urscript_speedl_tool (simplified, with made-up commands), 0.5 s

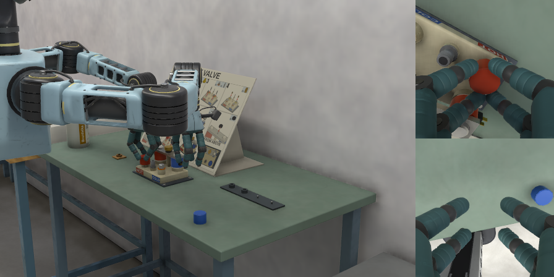R -53 450 1414, -1 100 0, 41 0 -91, 29, tips 18 -23 131, 19 23 131, -19 22 131, -19 -22 131. L -197 517 1674, 0 100 0, -92 0 40, 9, tips 20 11 130, 19 -14 130, -19 -6 130, -19 9 130. Base. Camera 1354, 0 27 96, 100 1 0

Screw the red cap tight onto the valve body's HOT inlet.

right: speedl(in_tool([0.000, 0.000, 0.000, 0.00, 0.00, 0.00]), a=5)
right: rq_move(188)
right: set_thumb([0.000, 0.000, 0.000])
right: set_index([0.000, 0.000, 0.000])
right: set_middle([0.000, 0.000, 0.000])
right: set_ring([0.000, 0.000, 0.000])
left: speedl(in_tool([0.000, 0.001, -0.015, 0.00, 0.00, -0.40]), a=5)
left: rq_move(222)
left: set_thumb([0.000, 0.011, 0.002])
left: set_index([0.000, -0.015, 0.004])
left: set_middle([0.000, -0.015, 0.005])
left: set_ring([0.000, 0.015, 0.004])
set_base([0.000, 0.000, 0.000])
